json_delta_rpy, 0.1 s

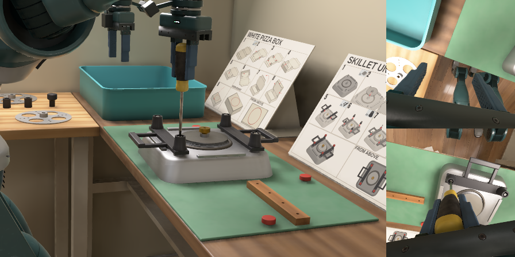R 363 -146 1038, 0 -1 -100, -29 96 -1, 29. L 400 296 1011, 1 -1 -100, 0 -100 1, 80. Base. Camera -233 -1226 1241, 49 84 -25, 87 -49 6

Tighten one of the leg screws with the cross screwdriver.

{"right": {"position": {"x": -0.5, "y": 0.4, "z": 0.0}, "rotation": {"roll": 0.1, "pitch": 0.0, "yaw": -11.7}, "grip": 0.00}}
